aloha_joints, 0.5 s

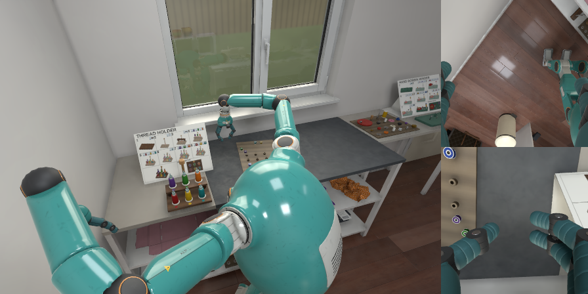R joints 102 89 -76 96 104 -89 -22, 494 -382 192, 1 1 -100, 61 79 2, 32, tips 0 -25 145, 12 24 146, -12 24 146. L joints 67 128 -30 102 -55 104 -79, 316 484 357, 0 0 -100, 0 -100 0, 126, tips 0 75 145, 12 -74 147, -12 -74 147. Torso joints 436. Base. Camera -195 528 892, 52 -65 -56, -80 -60 -6
[1.170, 2.229, -0.531, 1.776, -0.965, 1.816, -1.379, 1.00, 0.000, 0.075, 0.145, 0.012, -0.074, 0.147, -0.012, -0.074, 0.147, 1.778, 1.559, -1.323, 1.677, 1.807, -1.558, -0.383, 0.26, 0.000, -0.025, 0.145, 0.012, 0.024, 0.146, -0.012, 0.024, 0.146, 0.436, 0.000, 0.000, 0.000]

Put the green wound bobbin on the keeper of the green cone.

[1.172, 2.231, -0.527, 1.773, -0.964, 1.819, -1.380, 1.00, 0.000, 0.075, 0.145, 0.012, -0.074, 0.147, -0.012, -0.074, 0.147, 1.639, 1.664, -1.436, 1.442, 1.823, -1.389, -0.445, 0.26, 0.000, -0.025, 0.145, 0.012, 0.025, 0.146, -0.012, 0.024, 0.146, 0.435, 0.000, 0.000, 0.000]
